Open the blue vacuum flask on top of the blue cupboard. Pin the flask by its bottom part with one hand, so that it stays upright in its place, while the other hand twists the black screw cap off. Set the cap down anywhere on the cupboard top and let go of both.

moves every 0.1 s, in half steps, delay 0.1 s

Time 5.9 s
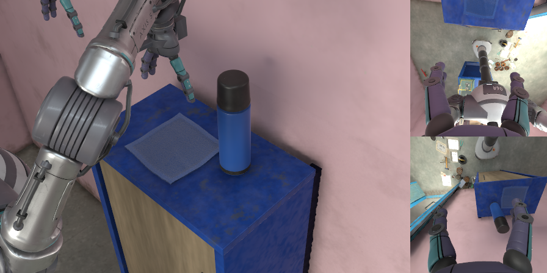C541 R471618417500600500430500572083t500450596i508549597m492549597e449597371 L422615462500600500570500428083t500550596i508451597m492451597e373596450

hold
R500504500 L500504500
R500514500e500514500 L500514500e500514500
R498526499e499530502 L498526499e501530498
R498536499e499540502 L498538499e501540498
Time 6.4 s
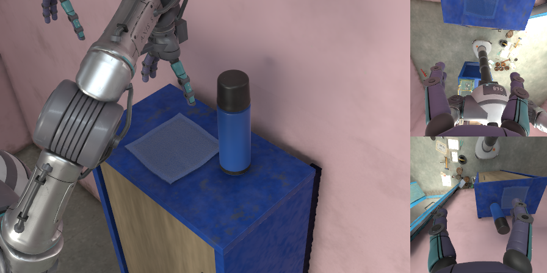C541 R471622417500600500430500572083t500450596i508549597m492549597e449600370 L422618462500600500570500428083t500550596i508451597m492451597e373599450

R500546500e502542497 L500546500e496542502
R500550500e501540494 L500550500e495540504
R498544499e500540496 L500546500e496540502
R498540499e500540500 L498540499e500540500
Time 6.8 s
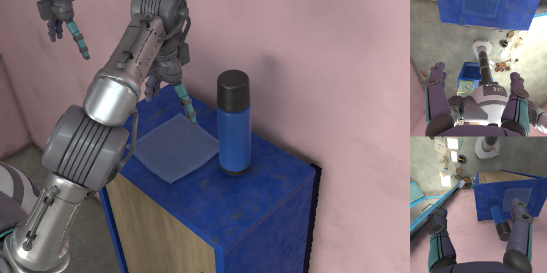C541 R470632417500600500430500572083t500450596i508549597m492549597e449609370 L422629462500600500570500428083t500550596i508451597m492451597e372608450

R500540500e500540500 L498538499e501540498
R500540500e500540500 L500538500e500540500
R500538500e500540500 L500538500e500540500
R500538500e500540500 L498538499e500540500
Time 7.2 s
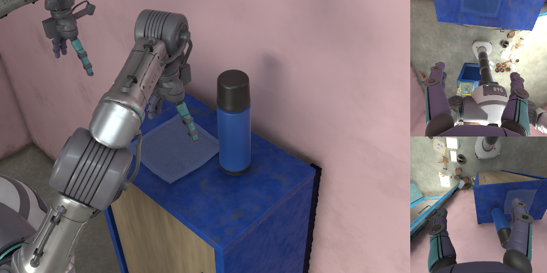C541 R471641417500600500430500572083t500450596i508549597m492549597e449618370 L422637462500600500570500428083t500550596i508451597m492451597e372617450

R498538499e500540500 L498540499e500540500
R498540499e501540498 L500542500e500540500
R500540500e500540500 L500540500e500540500
R500538500e499540502 L500536500e501540498
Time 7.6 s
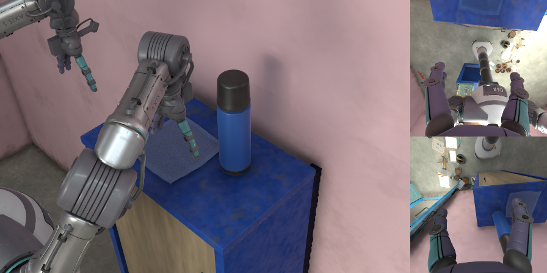C541 R471650417500600500430500572083t500450596i508549597m492549597e449627370 L422647462500600500570500428083t500550596i508451597m492451597e372626450

R498530499e497540505 L500528500e506542497
R498516499e497530505 L498518499e506532497
hold
R500500500
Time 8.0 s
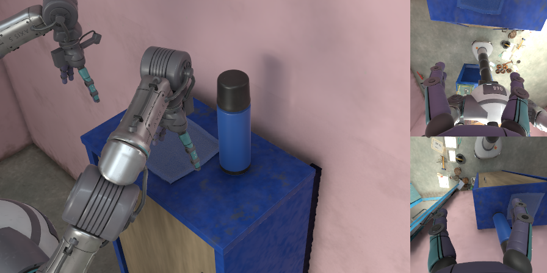C541 R470654417500600500430500572083t500450596i508549597m492549597e449633371 L422651462500600500570500428083t500550596i508451597m492451597e373632450

hold
hold
R500502500504500500500 L503502499502502501500
R501502503508502502500 L504506500503504502500
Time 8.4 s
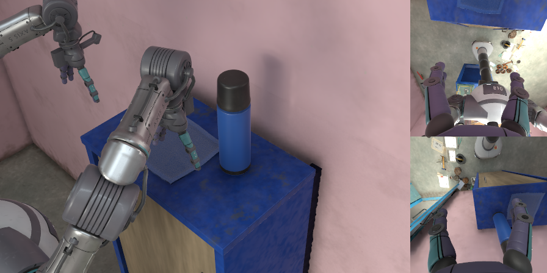C541 R470654417500600501430499572083t500450596i508549597m492549597e449633370 L422651462500600501569501428083t500550596i508451597m492451597e374632450

R500502507514504504500 L509512501507508504500e509506505
R500502512523506504500 L513516501512510507500e514508504
R501504514530508508500 L518522501516514509500
R502506517537512512500 L522528501520516509500
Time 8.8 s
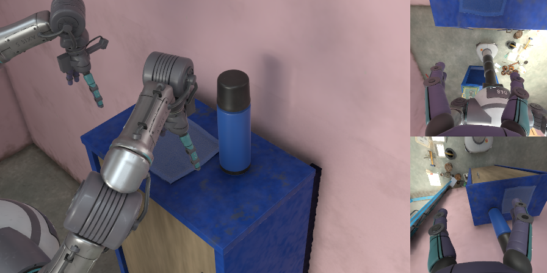C541 R471655420496598517434484573083t500450596i508549597m492549597e451634365 L425654463495599509563510423083t500550596i508451597m492451597e376633450

R501506522544518519500 L527534502525520508500
R501508526551522528500 L531540502531522507500
R502510532555528537500 L536544505535522504500
R505512535557534545500 L539548504538524499500
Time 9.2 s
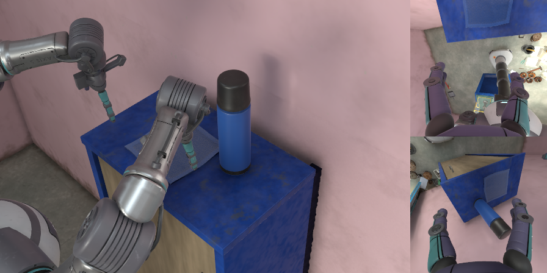C541 R471657426483583554454445570083t500450596i508549597m492549597e456638355 L432663464493594532550531419083t500550596i508451597m492451597e380634446

R506512538555538553500 L541550505540522491500
R504512537552542558500 L540550507539522486500
R503510539549544563500 L540550507537520480500
R504510541545546566500 L542550508535520472500
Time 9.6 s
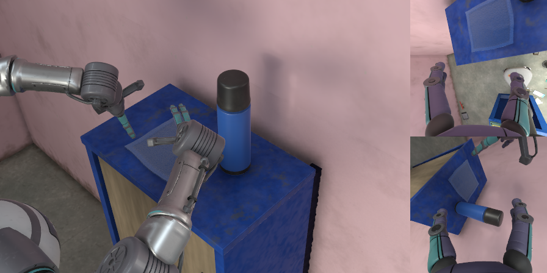C541 R472659435478545586506412548083t500450596i508549597m492549597e463647346 L441674466510580559541551424083t500550596i508451597m492451597e382633442

R505510542541550568500 L543550509530520464500
R505510542537552571500 L543550509524520459500
R507510543535552571500 L542550511520522454500e515508495
R506510545533554570500 L544550512514522448500e521518524
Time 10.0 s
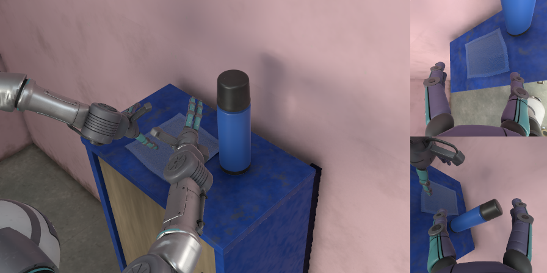C541 R473661445499511599564423509083t500450596i508549597m492549597e468653347 L451685468541559569545553428083t500550596i508451597m492451597e384634439

R507510548530558568500 L547550511506524443500e525530545
R507508548529560566500 L548550512498526441500e528544558
R507506543526558559500 L545546510492528442500e526558575
R506504541521554552500 L541542510487526444500e520568584
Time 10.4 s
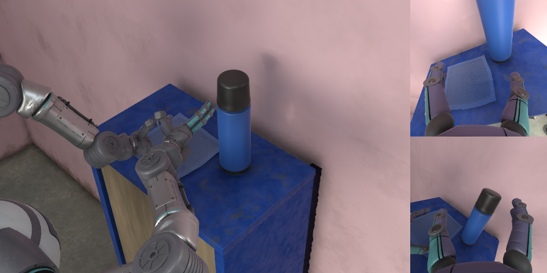C541 R475663455540501592586466463083t500450596i508549597m492549597e470655362 L462696470573535558549532419083t500550596i508451597m492451597e390643452

R507504536517548542500 L538534511483524450500
R507504532513542533500 L534528509482522459500
R505502524509534524500 L526524506486520469500
R503500518507526516500 L519518504489516475500
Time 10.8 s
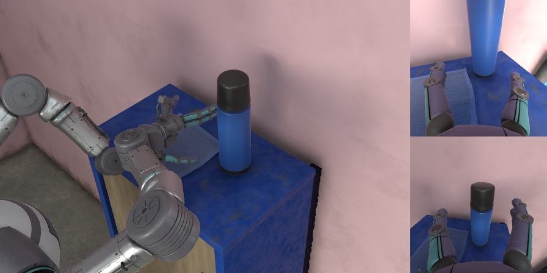C541 R477664462566506575575493434083t500450596i508549597m492549597e466652378 L469703472590516541541507409083t500550596i508451597m492451597e392658466

R503500511506518510500 L512512503491510483500
R501500505503512506500 L508506502493506491500
R501500503 L504502500498504496500
hold
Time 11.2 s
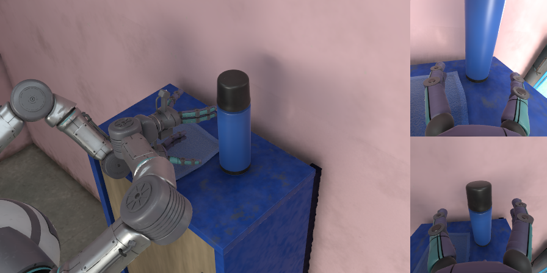C541 R477664464573508568569499427083t500450596i508549597m492549597e464652382 L472705473593510536536499407083t500550596i508451597m492451597e392663469

R498500499500500500500 L498498499
hold
R500500500 L500498500
R503500506500502500500 L506500501
R506504513500506500500 L514500504
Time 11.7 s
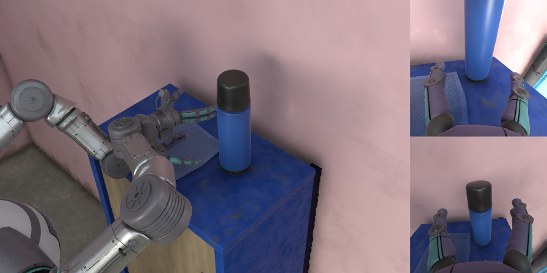C541 R478664464573508568568499427083t500450596i508549597m492549597e464652383 L472705473593510535536499407083t500550596i508451597m492451597e392663469

R514508524500512500500 L527502509
R524512535500516500500 L540504514
R533514543500520500500 L553506520
R540514547500524500500 L560504524
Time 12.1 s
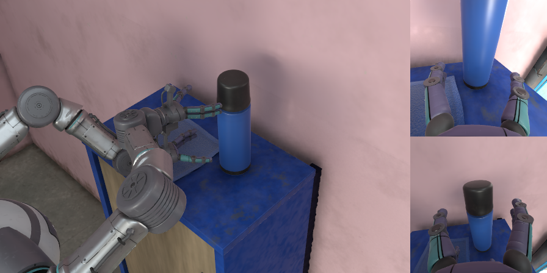C541 R483667471581509559559499419083t500450596i508549597m492549597e461655392 L481706476593510535536499407083t500550596i508451597m492451597e397668466

R544512544500524500500 L560506524
R547512539502524501500t500502500i500498500m500498500 L560506524502500501500t500498500i500502500m500502500
R545508531502522501500t500504501i500497501m500497501 L555504521t500496501i500504501m500504501
R540504523500520500500t500517504i500487503m500487503 L545502517t500485504i500511503m500511503
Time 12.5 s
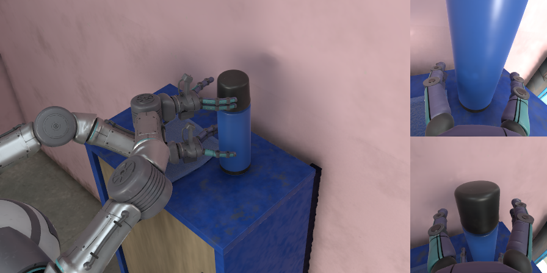C541 R493670480590509544544500410083t500452596i508547597m492547597e453663406 L494707481593511535535500406083t500548596i508453597m492453597e404679460

R529502514500514500500t500502500i500498500m500498500 L532502512t500498500i500502500m500502500
R518500506501508498500t500501499i500497499m500497499 L518500508t500498499i500503499m500503499
R509498501t500493498i500497498m500497498 Lt500505498i500497498
Rt500501500i500499500m500499500 Lt500505499i500496499m500502499
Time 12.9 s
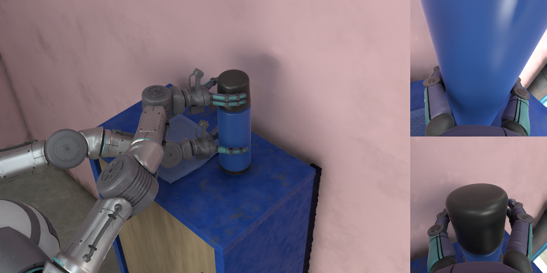C541 R497670482592508537537500407074t500456597i508541597m492541597e447669411 L499707483593510535536500407075t500544597i508457597m492458597e407686455

Rt500523501i500485502m500485502 Lt500504499m500503499
Rt500531499i500480501m500480501 Lm500504500
Rt500502500i500498500m500498500 Lm500505500
Rt500518500i500482500m500482500 Lt500493502i500505502m500504501
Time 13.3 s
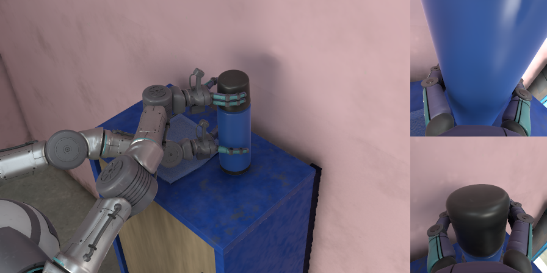C541 R497670482592508537537500407068t500460597i508540598m492540598e447669411 L499707483593510535536500407080t500548596i508453597m492460597e407686455

Rt500537494i500468497m500468497 Lt500478503i500517503m500515501
Rt500545488i500463494m500463494 Lt500461499i500530502m500528499
Ri500462493m500462493 Lt500454491i500537497m500539493
Rt500544487 Li500533498m500541492
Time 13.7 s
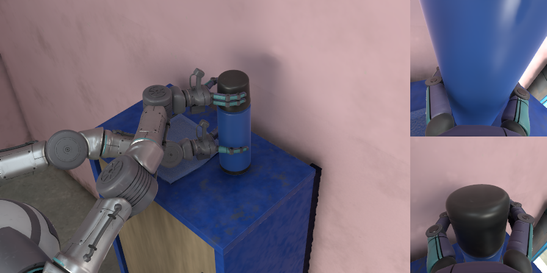C541 R497670482593508537537500407066t500462597i508539598m492539598e447669412 L499707483593510536536500407066t500539598i508462599m492461597e407686455

Lt500457489i500534496m500542490
hold
Lt500458489
hold
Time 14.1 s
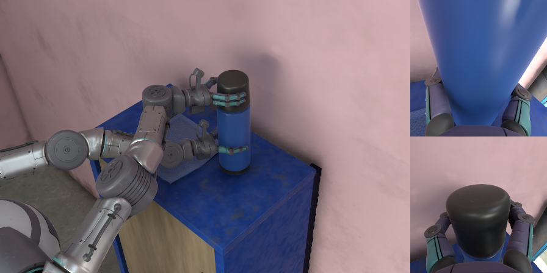C541 R497670482593508537537500407066t500462597i508539598m492539598e447669412 L499707483593510536536500407066t500539597i508462598m492461597e407686455

hold
R501500498500494500500
R501502498500488500500
R504506498500478500500
